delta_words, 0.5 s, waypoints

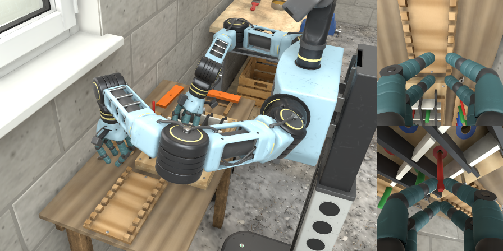R 6 745 997, -35 92 -16, 42 0 -91, 4, tips 19 -9 131, 19 11 131, -19 5 130, -19 -5 130. L -169 697 794, 0 100 0, -93 0 37, 13, tips 19 15 131, 19 -15 131, -19 -15 131, -19 14 131. Base. Camera 836, 3 59 81, 100 -4 0

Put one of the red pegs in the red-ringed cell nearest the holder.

R down 9 tipaway 0 close 4t500513494i500479489m500482489r500518490 L right 0 close 1t500500500i500500500m500499500r500500500 B500500500
